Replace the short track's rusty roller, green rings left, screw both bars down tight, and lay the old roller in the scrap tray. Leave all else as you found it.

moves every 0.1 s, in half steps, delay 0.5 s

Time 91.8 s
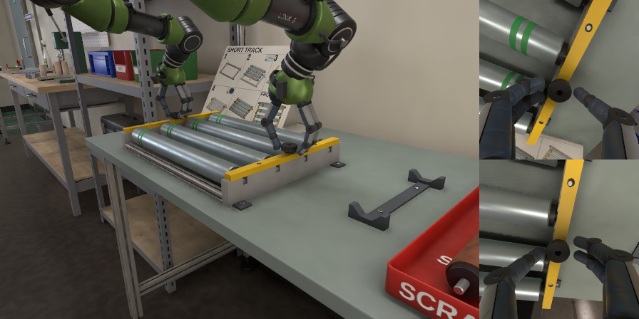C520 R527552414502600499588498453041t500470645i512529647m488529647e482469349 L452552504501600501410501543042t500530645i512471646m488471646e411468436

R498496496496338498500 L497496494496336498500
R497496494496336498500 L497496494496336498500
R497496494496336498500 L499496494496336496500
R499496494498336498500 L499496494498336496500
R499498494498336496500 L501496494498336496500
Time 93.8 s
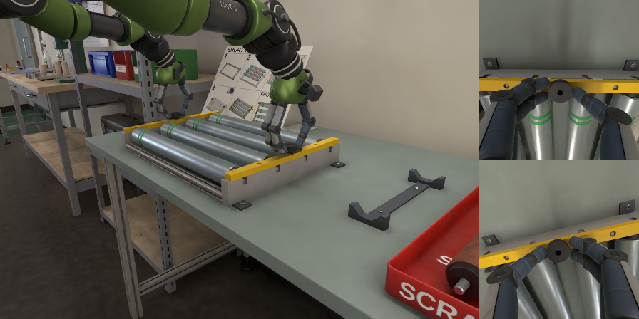C520 R526552414498600499418498443032t500473646i512522647m488523647e465475336 L451552504499600499579501562032t500527645i512478646m488478646e394475422

R498496496500536500500t500526488i500477491 L498498496500536500500
R498498496500570500500m500478491 L498498496500572500500m500524490
R498498496500604500500i500478491 L498498498500604498500t500474488i500523491m500523491
R498498496500630498500 L498498498500630498500i500522491m500522491
R498498498500648496500 L498498498500648496500t500475489i500521492m500521492
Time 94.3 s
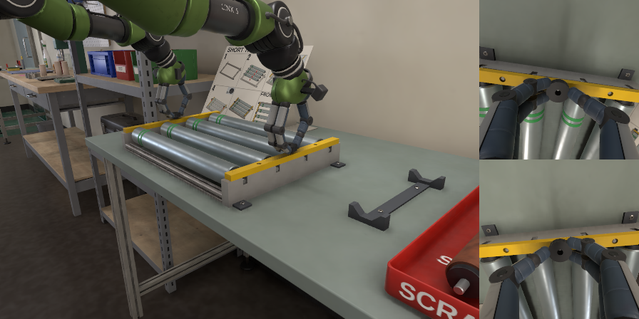C520 R527552415499600500424499436023t500479644i512519646m488520646e464475335 L452552504500600500573500568023t500520643i512481646m488480646e393475421

R498496498500660496500t500526489i500479492m500480492 L500498498500658496500i500520492
R500496498498664496500 L500498498500662496500m500520492
R500496498498664496500 L500498498498664496500t500476490
R500496498498664498500 L498498498496664498500
R500496498496664498500t500525489i500480492 L498498498496664500500
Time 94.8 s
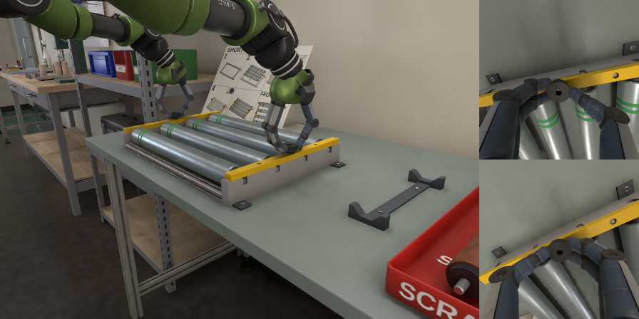C520 R527552414498600500403498477023t500479644i512519646m488519646e466474339 L452552504499600499596501528023t500521644i512481646m488481646e395474426

R500496498496664500500 L498498498496664500500
R500496498496664500500 L498498498496664500500
R500496498498664502500 L498498498496664502500
R500496498498664502500 L498498498498664502500
R500496498498664502500 L498496498498664502500
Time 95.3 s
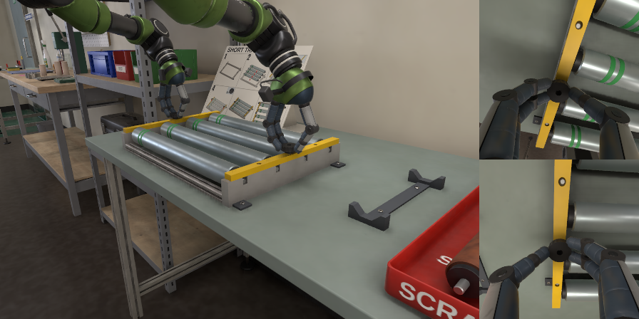C520 R527552414499600502434498575023t500479644i512519646m488519646e474469355 L452552504500600501570501428023t500521644i512481646m488481646e403468443

R500496498498664502500 L498498498498664502500
R500498498498666502500 L498498500500664504500
R500498498500666502500 L498498500500664504500t500477491i500519493m500519493
R500498498500666504500 L498498500502664504500
R500498498502664504500 L498498500502664504500
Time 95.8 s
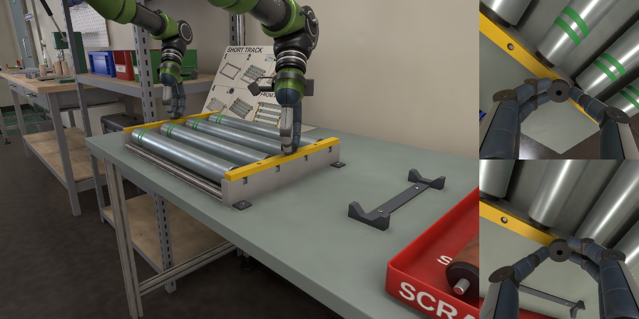C520 R526552414501600502537498593023t500479644i512519646m488519646e486462365 L452552504501600501467501406023t500522644i512482646m488481646e415459454

R500498498502664502500 L498498500502664502500
R500498498502666502500 L498498500504664502500
R500498498502666502500 L500498500504666502500
R500498498504666502500 L500498498504666502500t500478491i500518493m500518493
R500498496504662500500 L500498498504662500500
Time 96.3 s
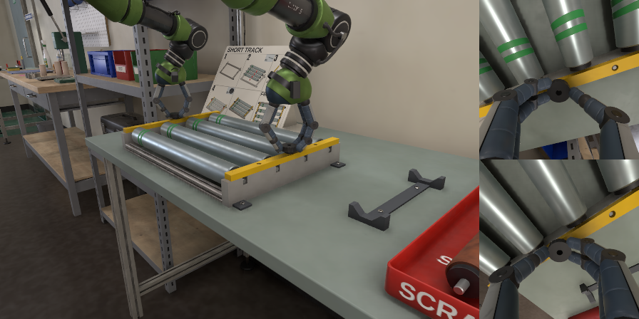C520 R526552415502600499600498508023t500478644i512519646m488519646e487465357 L451552504501600499401501487023t500522644i512481646m488481646e416463446

R500498496504652500500 L500498498504652500500
R500496496504640498500t500521492i500483494m500483494 L500498498506640497500t500481493i500515494m500515494
R500496498504606498500t500509497i500493498m500493498 L500498500506606497500t500492498i500507498m500507498
R500496498506568497500t500499500i500501500m500501500 L500496500506568497500t500501500i500499500m500499500
R500498498504532498500t500499500i500502500m500502500 L500496500504532498500t500502500i500498500m500498500
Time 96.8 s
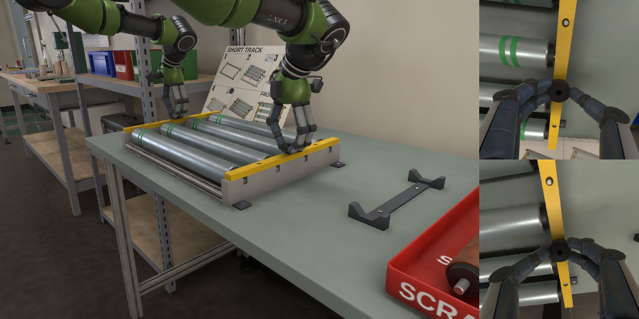C520 R527552415500600498551498414023t500478644i512519646m488519646e476472343 L451552504500600498444502583023t500522644i512481646m488481646e405472429

R500498498502506500500t500498500i500503500m500503500 L500498500502506498500t500503500i500497500m500497500
R500498498500468500500t500497500i500504500m500504500 L500500498502468500500t500503500i500497500m500497500
R498498498500430500500t500495500i500508500m500506500 L498500498500428500500t500506500i500493500m500493500
R498498498500396500500t500494500m500506500 L498500498500396500500t500504501i500493500
R500498500502370500500t500497501 L500496500502370500500i500495500
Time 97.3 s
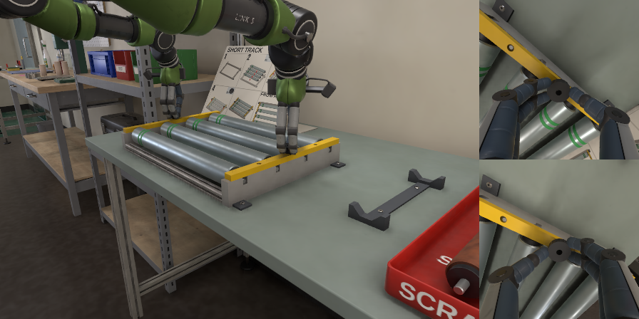C520 R527552414499600499469499405025t500477644i512519646m488520646e466475335 L452552504500600499526501597025t500523644i512480646m488480646e395475421

R500498500502354502500m500503501 L500496500502352502500t500501501
R500498502502344502500 L500496502502342502500
R498496502502338502500 L500496502502338502500
R498496502502336504500 L498496502502338504500
R496496500500336504500 L496496500500338504500
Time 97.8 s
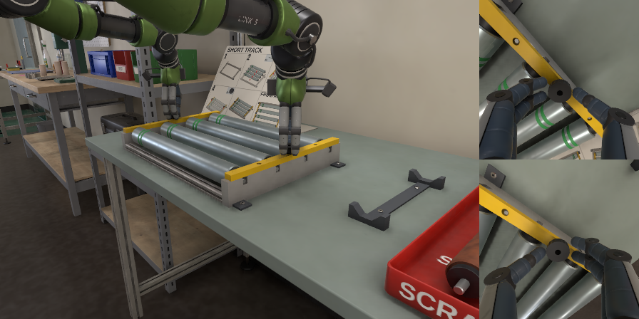C520 R527552414500600498493498400038t500471645i512526646m488526646e468475336 L451552504500600499502501600038t500529644i512473646m488474646e397474422

R496496498498338504500 L496494498498338504500
R496496496498338502500 L496494496496336502500
R496494496496338502500 L496494496496336502500
R496494496496336502500 L496494496496336500500
R496494496496336500500 L496494496496338500500
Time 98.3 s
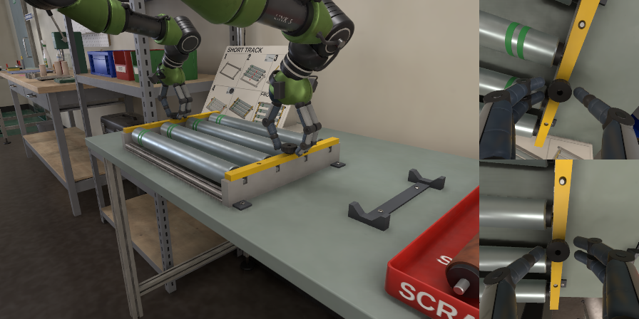C520 R527552414502600499582498443042t500470646i512529646m488529647e481470347 L452552504502600500415501552041t500530645i512471646m488472646e410469434

R498496496496336500500 L497494494496338500500
R498496496496338498500 L497496494496336498500
R499498494496338498500 L497496494498336498500
R499498494498336498500 L498496496498336498500
R499496494498336498500 L499496494498336496500
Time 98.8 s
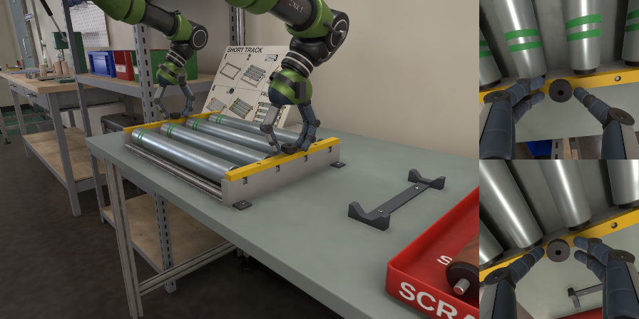C520 R527552415501600501588498548042t500470646i512529646m488529647e489462362 L452552504500600501415501447041t500530645i512471646m488472646e418460451

R500496496498336496500 L502496496498336496500
R502496496498336496500 L501496494500336496500
R502498496500336496500 L502496496500336496500
R502498496500336496500 L502496496502336496500
R502498496502336496500 L502496496502336496500
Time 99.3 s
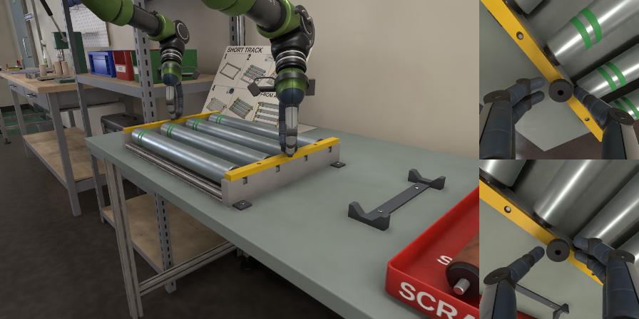C520 R526552415499600502497498600042t500470646i512529646m488529647e482464363 L451552505498600501509501400041t500530645i512471646m488472646e411461452

R504496496504340496500t500505500i500496501m500494500 L504494496504340496500t500495500i500504500m500504500
R504496498504352496500 L504494498504352496500
R504496500506364495500t500505500i500496500m500494500 L504494500506364495500t500495500i500504500
R504496502506392495500t500500499i500494500m500494500 L504496502506392495500t500501500i500504500m500504500
R504496502506432495500t500504499i500497499m500497499 L504496502506432495500i500504501m500504501
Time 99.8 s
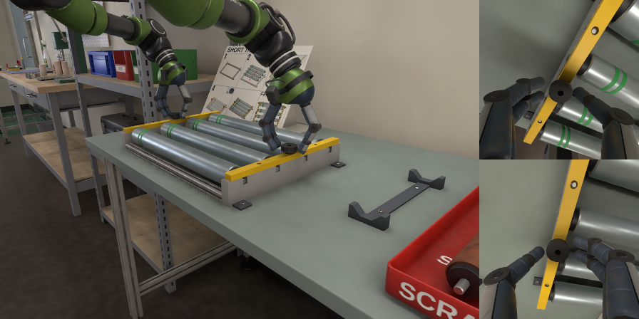C520 R526552415497600500409497541042t500470646i512529646m488529647e471472349 L451552504498600499593502463041t500530645i512471646m488472646e399471437

Rt500515496i500490497m500490497 Li500504501
Rt500527490i500481493m500481493 Lt500495499i500502500m500501500
Rt500529486i500478491m500477490 Lt500483495i500510496m500509496
Rt500526488i500480493m500478491 Lt500472488i500519492m500519492
Rt500520492i500485495m500482493 Lt500470485i500523490m500523490
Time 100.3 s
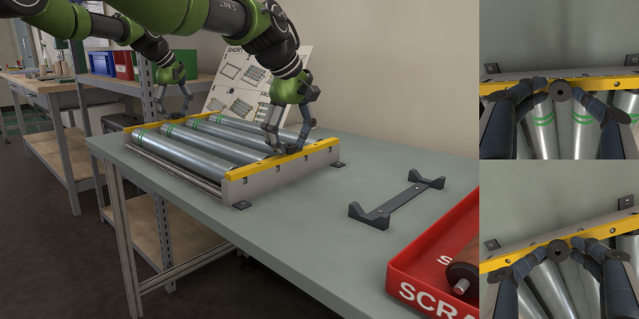C520 R526552414498600499415497447033t500473646i512524647m488523647e465475336 L451552504499600498582502557034t500527646i512476646m488476646e394475423

R498496496500520500500t500518493m500483494 L498496498500520500500t500473487m500522491
R498498496500554500500t500517494i500486496 L498496496500554500500t500472487i500524490m500524491
R498498496500588500500i500487496m500484495 L498496496500588500500t500472486m500524490
R498498496500618500500t500520492i500486495m500483494 L498498496500618500500
R498498498500640498500t500522491i500485495m500482494 L498498496500640498500
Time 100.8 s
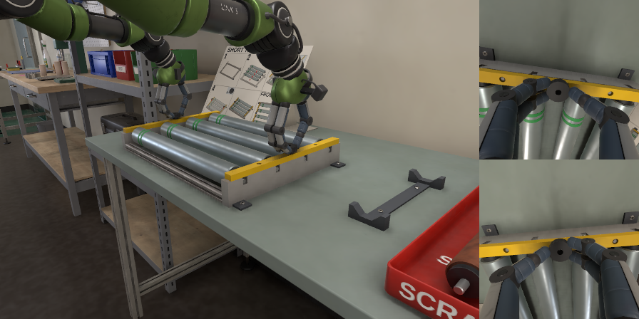C520 R527552415499600500424500435023t500479644i512520645m488520646e464475335 L452552504501600500573499568024t500521644i512480646m488480646e393475421

R498498498500654496500t500524490i500483494m500481493 L498498498500654498500t500472487i500522491m500522491
R498498498498662496500t500523490i500484494 L498496498500662496500
R500498498498664496500t500522491i500485495m500482493 L498496498498664496500
R500498498498664498500 L498496498496664496500t500473487
R500498498498664498500t500521492m500483494 L498496498496664498500
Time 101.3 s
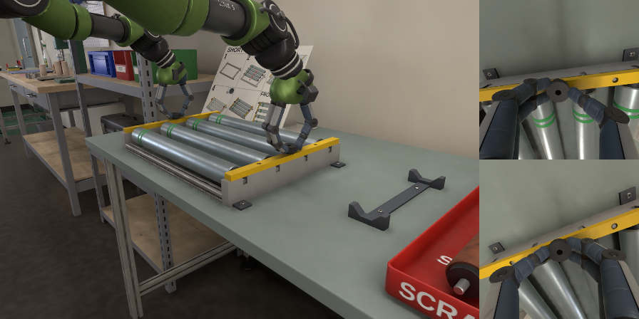C520 R527552414498600500405498468024t500478645i512519646m488520646e465475338 L452552504499600500593501537023t500521643i512481646m488481645e394474425

R500498498496664500500i500486495 L498496500496664500500t500473488m500521492
R500498498496664500500t500520492 L498496500496664500500
R500498498496664502500 L498496500496664500500
R500498498498664502500 L498496500498664502500
R500496498498664502500 L498496500498664502500t500473488i500521492
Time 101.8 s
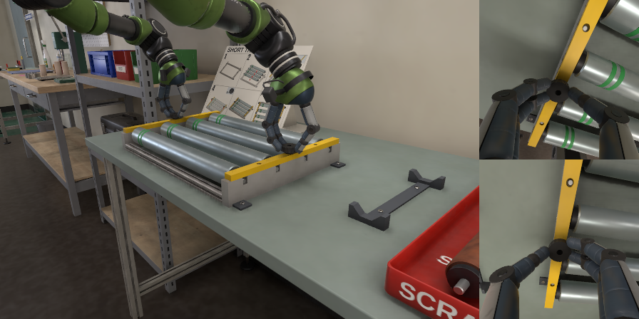C520 R527552414499600502426498567023t500478644i512519646m488519646e473470353 L452552504499600501577501437023t500521643i512481646m488481645e402469441

R500498498498664502500 L498496500498664502500
R500498498498664502500 L498496500498664502500
R500498498500664502500 L498496500500664502500
R500498498500664502500 L500496500502664504500
R500498498502666502500 L500496500502664504500t500474489i500520492m500519493
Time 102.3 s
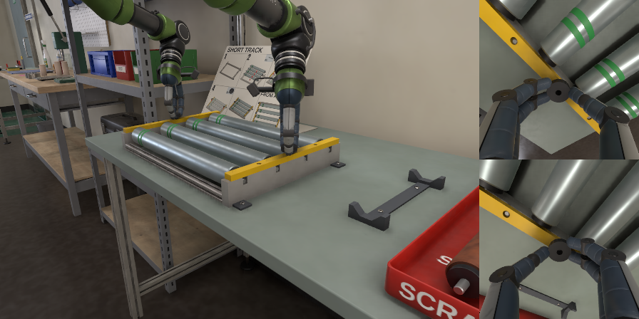C520 R526552414501600502527498596024t500478644i512519646m488519646e485462365 L452552504501600501478501403023t500521644i512481646m488481645e414459454

R500498498502666504500 L500498500502664504500
R500498498504666502500 L500498500502664502500
R500498498504664502500 L500498500502666502500
R500498498504664502500 L500496498504666502500
R500498498504664502500 L500498498504664500500
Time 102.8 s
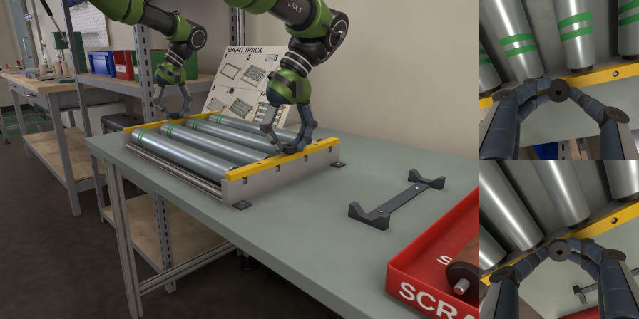C520 R526552415502600499598498519024t500478644i512519646m488519646e488464359 L451552504501600500403501476023t500521644i512481646m488481645e417462447

R500498496504658500500 L500496498504656500500t500475489
R500498496504648500500 L500496498504646500500
R500498498504626498500t500513496i500491498m500490497 L500496498506626497500t500485494i500512496m500512496
R500498498504588498500t500502500i500499500m500498500 L500496498506588497500t500497499i500502499m500502499
Rt500499500i500501500m500501500 L500496498506550497500t500501500i500499500m500499500
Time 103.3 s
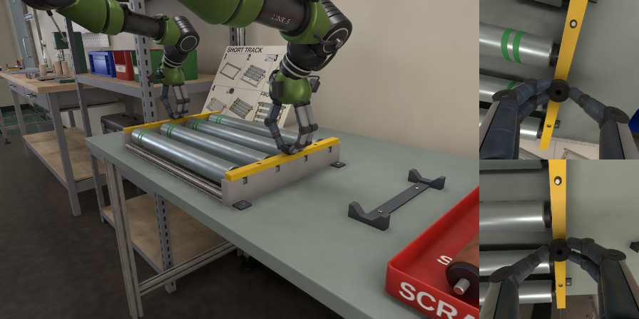C520 R527552415501600498561498421024t500478644i512519646m488519646e477472344 L451552504500600498435501576023t500521644i512481646m488481646e406471431

R500498498504518498500t500498500i500502500m500502500 L500496498504518498500t500502500i500498500m500498500
R500498498502488498500t500498500i500504500m500504500 L500498498502488498500t500503500i500497500m500497500
R498500498500450500500t500495500i500508500m500508500 L500498498500448500500t500505500i500493500m500494500
R498500498500414500500t500494500i500508500 L500500498500414500500t500506501i500493500m500493500
R500498500500382500500t500494500 L500498498500384500500t500504501
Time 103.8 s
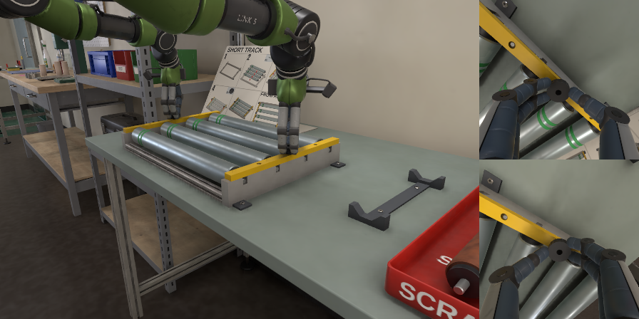C520 R527552415499600498472498404025t500477645i512519646m488520647e467475335 L452552504500600499522501597024t500522644i512480646m488480646e396475422

R500498500502360500500t500499500 L500498502502362500500
R500496502502348502500 L500496502502348502500
R498496502502342502500 L498496502502340502500
R498496502502340504500 L498496502500338504500
R498496500500338504500 L496496500500338504500
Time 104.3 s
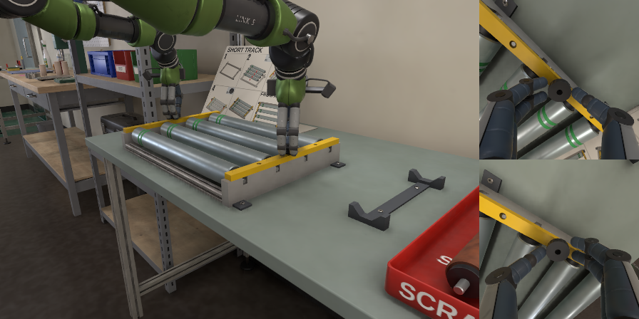C520 R526552414500600498492498400040t500470645i512527646m488528647e469475337 L452552504500600499502501600038t500529645i512473646m488473646e398474423

R498496498500338504500 L496494500498338504500
R496494498498338504500 L496494498498338502500
R496494498498338502500 L496494496498338502500
R496494496496338502500 L495494494496338502500
R496496496496338500500 L495494494496338500500
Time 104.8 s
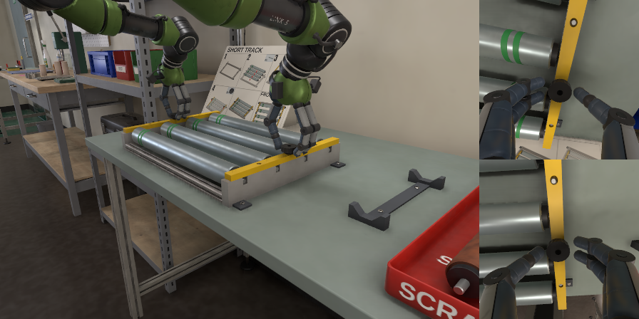C520 R527552414502600499575498434041t500470645i512529646m488529647e479471346 L452552504501600500422501562041t500530645i512471646m488471646e408470433

R498496496496338500500 L496494496496338500500
R498496496496338500500 L498496496496338498500
R498496496496338498500 L498496496496338498500
R497496494496338498500 L499496494498338498500
R499496494498338498500t500501501i500499501m500498500 L499496494498336496500t500499500i500501500
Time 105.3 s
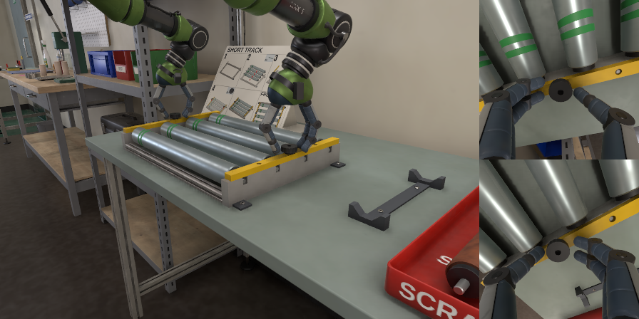C520 R527552415501600501593498537041t500470645i512529646m488529647e489463360 L452552504500600502409501458041t500530645i512471646m488471646e418461449

R501496494498336496500t500504501i500491501m500495500 L499496494498336496500t500496500i500504500m500509500
R501498494498338496500t500505500i500496500m500495500 L499494494498338496500
R501496494498372496500t500506500i500494500m500495500 L501494494498372496500t500496500i500504500m500504500
R502496496498420496500t500506500i500496500m500495500 L504494496500420496500t500501500i500504500m500503500
R502496498500462496500t500506498i500495499m500496499 Li500504500
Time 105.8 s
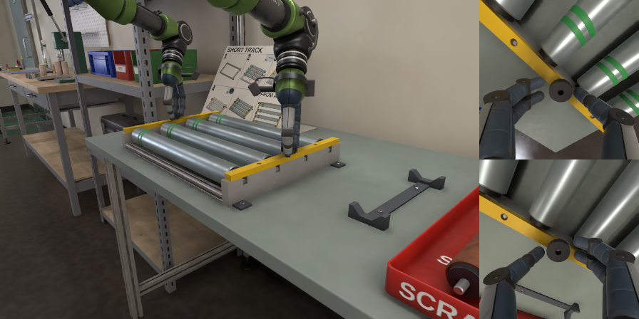C520 R526552415500600502510498599041t500470645i512529646m488529647e483463364 L451552505499600501495501400041t500530645i512471646m488471646e412460454

Rt500516494i500487496m500488496 Li500504500
R502500500t500519492i500486495m500486495 L500500498t500495499m500502499
Rt500516493 Lt500482495i500510497m500511497
Rt500520492i500484494m500484494 Lt500471488i500519492m500520492
R500498500502510500500t500525489i500479492m500479492 L500498498500510498500t500468484i500524489m500525489
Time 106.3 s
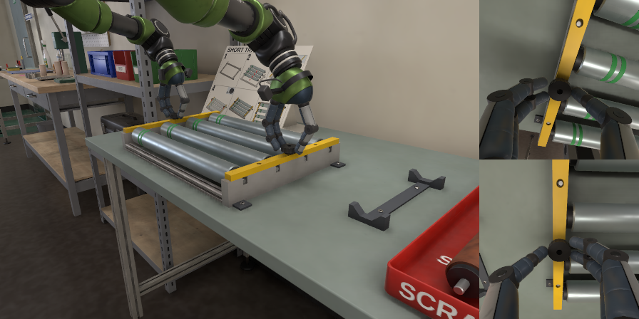C520 R526552414499600500425499566029t500476646i512522647m488523647e473470354 L451552504499600499579500439032t500526645i512476646m488478646e402469442

R500498500502550500500t500530484i500475489m500474489 L500498498500550500500t500470485i500523490
R500498500502596500500t500531484i500474489m500474489 L498498498500594500500t500470485i500524490m500526489
R500498500500630500500m500474489 L498498498500628500500
R500498500498646500500t500531484 L498498498500644500500
R500496500498650500500 L498498498498650500500
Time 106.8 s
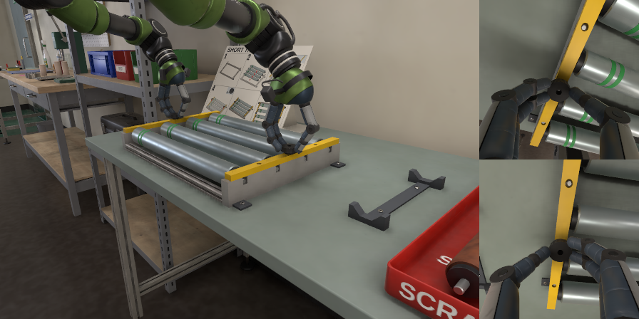C520 R527552414500600500421500561024t500479644i512520646m488521646e472471352 L452552504500600499582500443025t500522644i512481646m488480646e401469440

R500496500498652500500 L500496498498652500500
R502496500498654500500 L500496498496652502500
R502496500498654500500 L498496498498652502500
R502496500498654502500 L498496500498654502500
R502498498498654502500 L498496500500654502500
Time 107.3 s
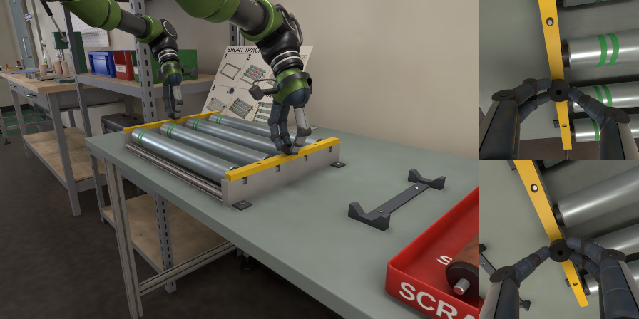C520 R526552414500600502468498595023t500480644i512519646m488520646e479466360 L452552504500600501537501407023t500521643i512481645m488481645e407464449

R502498498498654502500 L498496500500654502500
R502498498500654502500 L500498500500652502500
R502496498500656502500 L500498500502652504500
R502496496500656502500 L500496500502652502500
R502498496502656502500 L500496500502654502500
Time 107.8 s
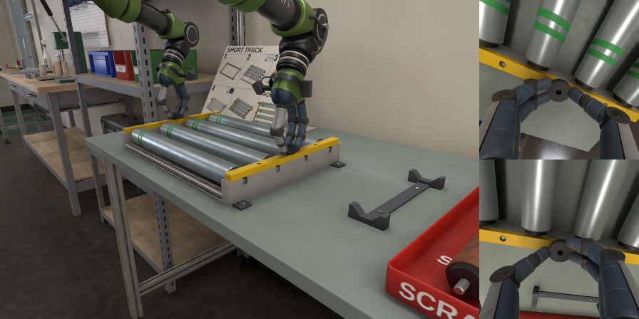C520 R526552414501600501564498577022t500479644i512518646m488520646e488461365 L451552504501600500439501420023t500521643i512481645m488481645e417458454

R500498496502652502500 L498496500502650502500
R500496496502640502500 L498496498504640502500
R500496496502626502500 L498496498504624502500
R500496496502606502500 L500496498504604502500
R498496496504586502500 L498496498504582500500
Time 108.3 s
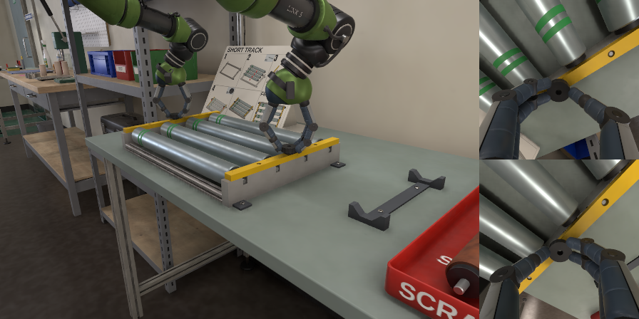C520 R526552415502600499599498484022t500479644i512518646m488520646e486466354 L451552504501600499401501511023t500521643i512481645m488481645e415465442

R498496496504558500500 L498496498502554500500
L498496498502530500500
hold
hold
hold
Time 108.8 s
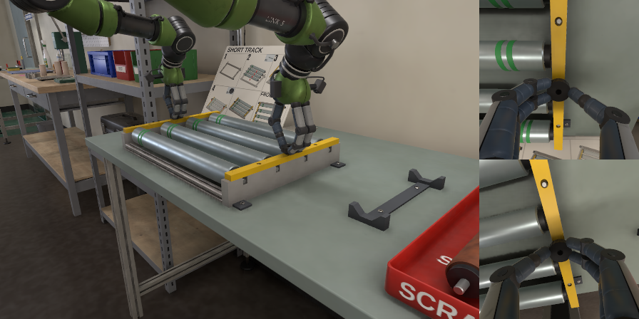C520 R527552415500600498548498412022t500479644i512518646m488520646e475473342 L452552504500600500448500586023t500521643i512481645m488482645e404472428

hold
R497496494500504502500t500523490i500482493m500481493 L498496498500502500500t500478491i500519493m500517493
R497496494500502502500t500507498i500495499m500494499 L498496498500500500500t500493498i500506498m500505498
Rt500499500i500501500m500501500 L498496498500502500500t500501500i500499500m500499500
R497492494500506500500t500498500i500502500m500502500 L496492496500504500500t500502500i500498500m500498500
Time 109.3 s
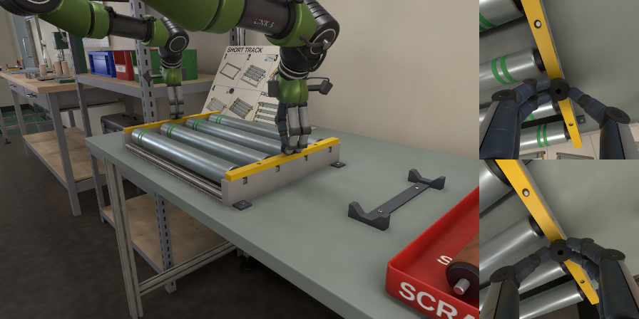C520 R527552415500600500527500404023t500479644i512518646m488521646e472474339 L452552504500600500469500595023t500521643i512480646m488482645e401473425

R495474494t500498500i500504500m500503500 L495472494502504500500t500503500i500498500m500497500
R493448493502502498500t500502500i500500499m500500499 L493448491504500498500t500500499i500501500m500501500
R482414478511490491500t500496500i500507500m500505500 L484414478513490491500t500506500i500493500m500493500
R468392461522478482500t500486500i500516500m500514500 L472392459522478482500t500515501i500485500m500483500
R454388440531466471500t500477501i500524501m500522501 L458386440531466471500t500524502i500476500m500475501
R445394431534460462500t500480501i500521501m500521501 L448394427537460464500m500479501
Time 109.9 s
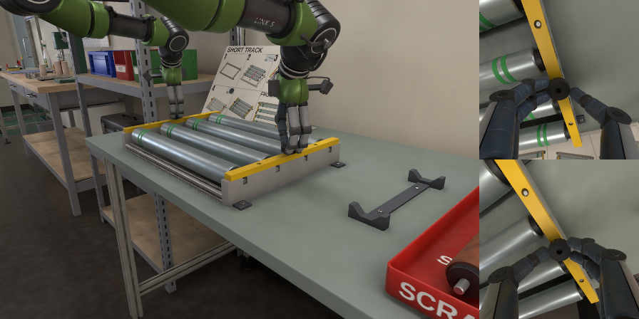C520 R527552415500600500526500404028t500476645i512520646m488522646e472474339 L452552504500600500469500595028t500524644i512477646m488480646e401473426

R447412431532462463500t500487500i500514500m500514500 L450412429535462464500i500487500
R454430442527466467500 L458430440531466469500m500494500
R470456465518478478500 L472456463520478478500
R484476484t500499500 L486478481
hold
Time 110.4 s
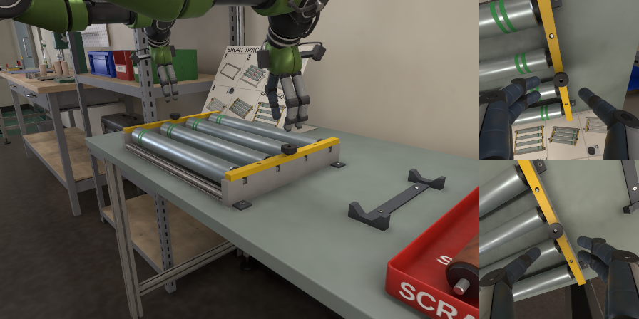C520 R522534409510599512537508408060t500460646i512538647m488538647e462476329 L448534499509599513458492590063t500541645i512461647m488461646e391476415

R500498498502498498500
hold
hold
hold
hold
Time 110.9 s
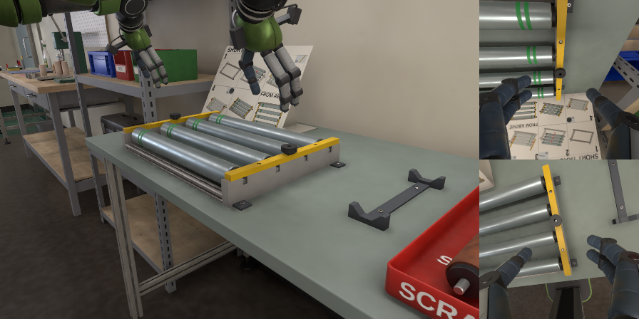C520 R516523400523593529555513417079t500451645i512548646m488548647e446475316 L441523490521592532441486580079t500549645i512452646m488453647e376475400

hold
hold
hold
hold
hold
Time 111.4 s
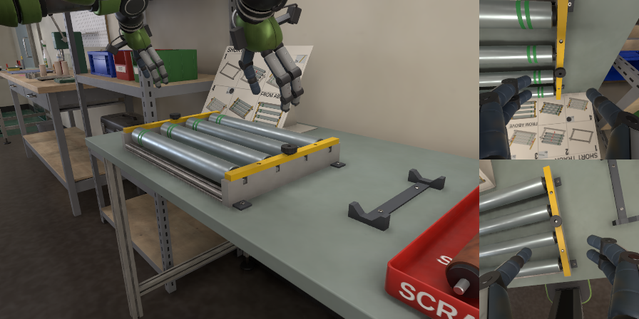C520 R516523400523593530555513418080t500451645i512548646m488548647e445475315 L441523490522592532441486579079t500549645i512452646m488452647e376475400

hold
hold
hold
hold
hold
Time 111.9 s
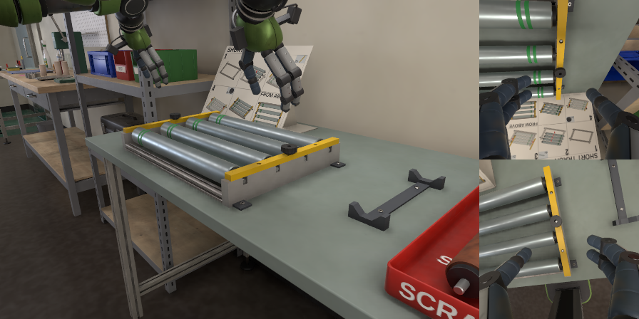C520 R516523401523593530555513418080t500451645i512548646m488548647e445475315 L442523490522592532441486579079t500549645i512452646m488452647e376475400

hold
hold
hold
hold
hold
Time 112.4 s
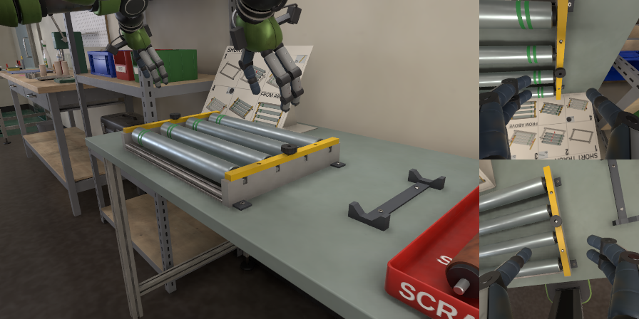C520 R516523400523593530555513418080t500451645i512548646m488548647e445475315 L441523490522592532441486579079t500549645i512452646m488452647e376475400

done
